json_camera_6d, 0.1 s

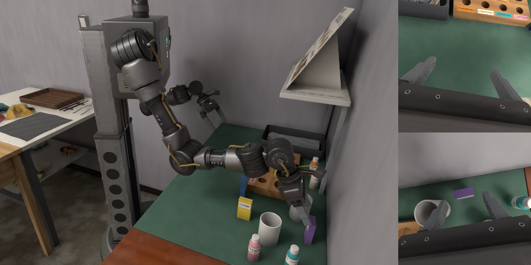R 321 237 775, 46 85 24, -34 42 -84, 70. L 97 -43 1289, 54 84 3, -54 37 -75, 110. Base. Camera 668, 1 -89 -45
{"right": {"position": [0.321, 0.237, 0.775], "rotation": [0.821, -0.304, -0.483, -0.340, 0.421, -0.841], "gripper": 0.070}, "left": {"position": [0.097, -0.043, 1.289], "rotation": [0.642, -0.393, -0.658, -0.544, 0.372, -0.752], "gripper": 0.110}, "base": [0.000, 0.000, 0.000]}

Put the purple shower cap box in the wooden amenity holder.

{"right": {"position": [0.326, 0.248, 0.779], "rotation": [0.823, -0.305, -0.480, -0.335, 0.421, -0.843], "gripper": 0.067}, "left": {"position": [0.097, -0.043, 1.289], "rotation": [0.642, -0.393, -0.658, -0.544, 0.372, -0.752], "gripper": 0.110}, "base": [0.000, 0.000, 0.000]}
